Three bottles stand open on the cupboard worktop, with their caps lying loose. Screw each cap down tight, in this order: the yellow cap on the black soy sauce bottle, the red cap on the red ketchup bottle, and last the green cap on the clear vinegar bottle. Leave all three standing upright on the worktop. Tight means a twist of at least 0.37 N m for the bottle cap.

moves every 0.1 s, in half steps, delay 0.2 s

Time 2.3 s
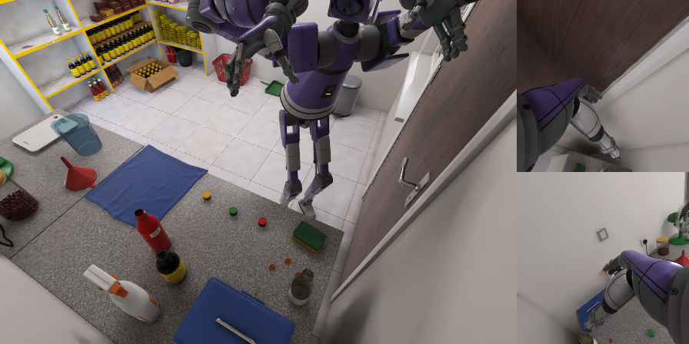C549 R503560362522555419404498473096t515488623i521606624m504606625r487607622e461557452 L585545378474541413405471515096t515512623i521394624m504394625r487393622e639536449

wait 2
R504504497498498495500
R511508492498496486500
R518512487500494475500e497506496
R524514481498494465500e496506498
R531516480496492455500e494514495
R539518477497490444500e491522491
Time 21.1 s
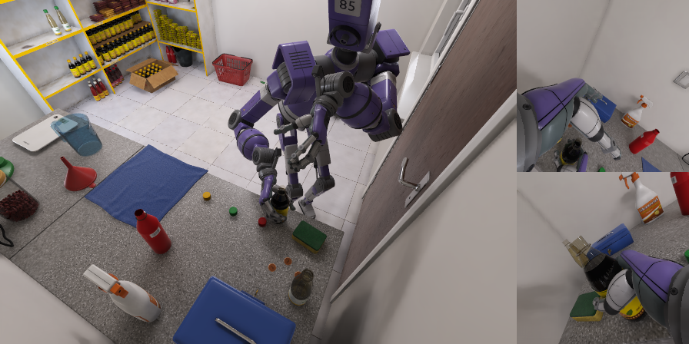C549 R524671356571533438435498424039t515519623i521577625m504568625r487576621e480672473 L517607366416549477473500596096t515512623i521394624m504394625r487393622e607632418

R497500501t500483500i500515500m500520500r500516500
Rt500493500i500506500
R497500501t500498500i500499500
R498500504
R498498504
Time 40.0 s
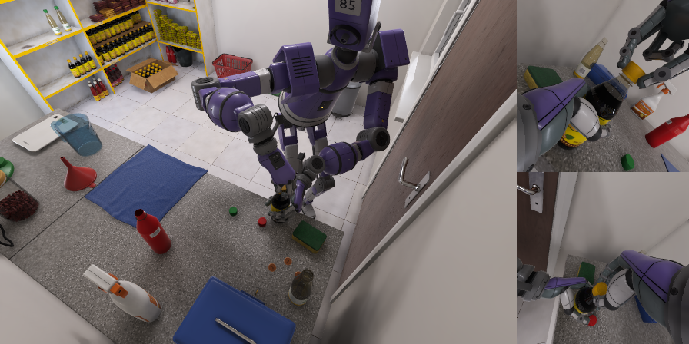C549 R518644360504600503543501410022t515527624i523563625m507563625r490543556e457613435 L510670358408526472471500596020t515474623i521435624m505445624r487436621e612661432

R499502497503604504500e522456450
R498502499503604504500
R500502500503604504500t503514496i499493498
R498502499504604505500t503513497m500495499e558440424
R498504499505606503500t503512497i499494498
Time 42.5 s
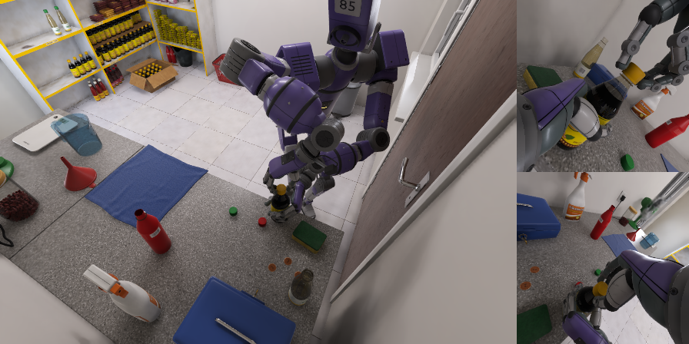C549 R517644360503600502403504477029t515524624i524568625m506567625r490542556e485574412 L510670358407526472471500596019t515474623i521435624m505445624r488436620e612661431

R500500500496392498500m500502501r500499506
R498500499496390498500r500499505
R500500500496392498500r500499504 Lt501485497m500502500r500504498
R500500500496390498500r500499503
R500502500496388498500
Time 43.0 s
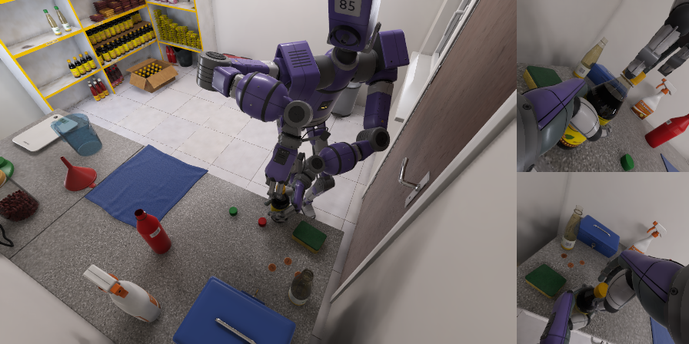C549 R517644360503600502464503407036t515521624i524572625m506572625r490540564e463594427 L510670358407526472471500596020t514475623i521435624m505445624r488436620e612661431

R498502499496388498500r500500501
R500502500496390498500
R500500500496390498500
R500500500496392498500
R498500499496394498500
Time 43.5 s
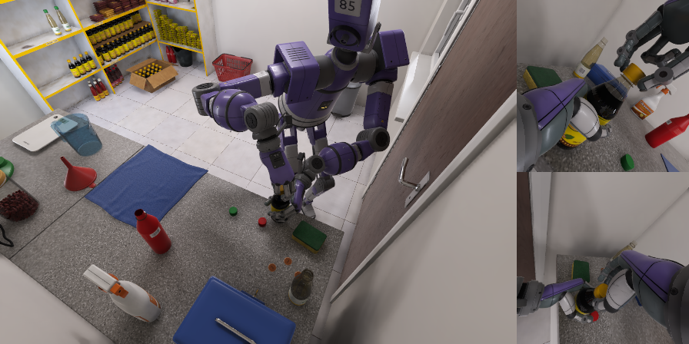C549 R518644360503600503558500418036t515521624i524572625m506572625r490540566e457617434 L510670358408526472471500596020t515475623i521435624m505444624r488436620e612661431

R498500499496396498500e521394468 Lm500503498r500504499
R498500499495394497500
R502502501495390497500
R503498499496404495500
R504498500497418496500
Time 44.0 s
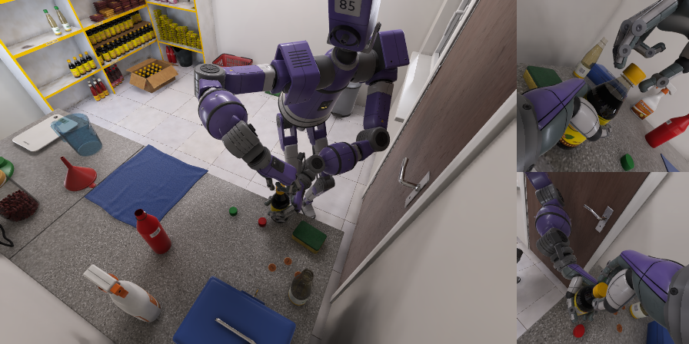C549 R517645360502600502600498499036t515521624i524572625m506572625r490540566e465595424 L510670358408526472471500596020t515475623i521435624m505445623r488436620e612661431

R503500499498448499500
hold
R499500502500496500500
hold
Rt500501500i500499500m500499500
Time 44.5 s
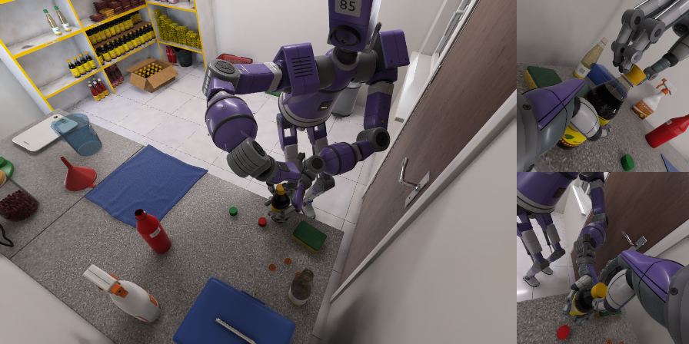C549 R518644360503600502592496538036t515521624i524572625m506572625r490540566e473590415 L510670358408526472471500596020t515475623i521435624m505445623r488436620e612661431

Rt500505500i500495500m500495500
R498502499500502500500m500495500
R498502499500504500500t500502500i500495500m500495500
R500502500500504500500t500501500i500499500m500499500 L498502499
R500500500500504500500t500507498i500497499m500497498r500500499
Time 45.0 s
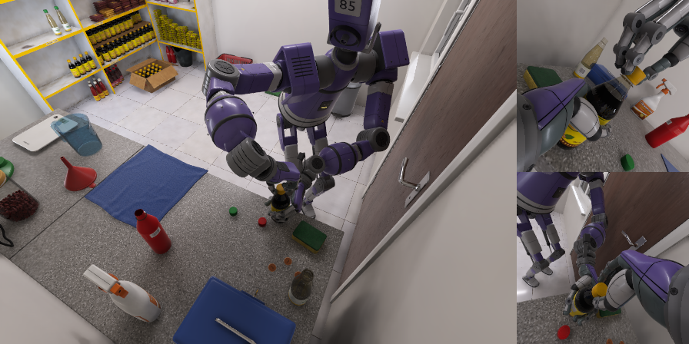C549 R518644360504600502593496537028t515524625i524567625m506567626r490540566e472590415 L510670358408526472471500596020t515475623i521435624m505445623r488436620e612661431

R500500500500506500500t501516496i499494498m500494497r500500497
R500500500502522501500t502523493i499491497m500491496
R500500500502546501500t502520494r500500497
R497500501502574501500t503520494i499490497m500492497r500500497
R497500501504594502500
